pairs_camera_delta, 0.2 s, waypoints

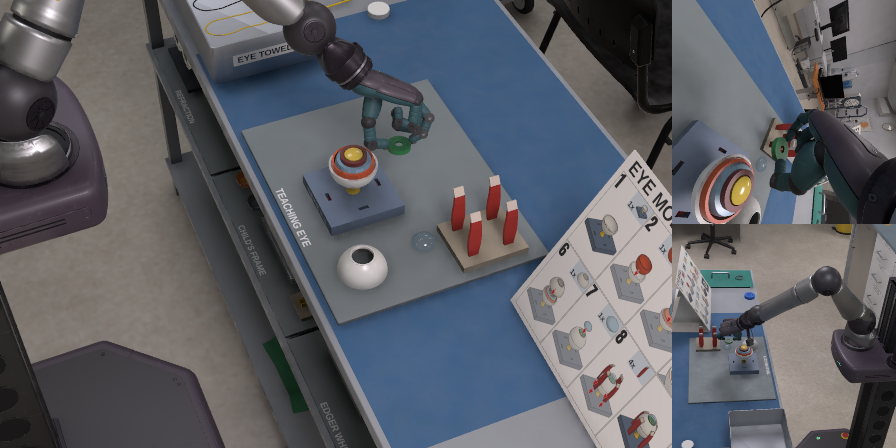R 98 -114 1665, 15 93 33, 96 -22 18, 19, tips 17 23 107, 17 69 108, 6 45 63, -10 42 56, -22 42 51. Base. Camera 1295, -1 -66 -75

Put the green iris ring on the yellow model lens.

position x=-56 y=-7 z=-7 rotation rx=-0.1 ry=-0.1 rz=+0.3 grip=-15 thumb thumb_x=+0 thumb_y=+5 thumb_z=-1 index index_x=+1 index_y=-6 index_z=-2 middle middle_x=+0 middle_y=+0 middle_z=+0 ring ring_x=+0 ring_y=+0 ring_z=+0 little little_x=+0 little_y=+0 little_z=+0
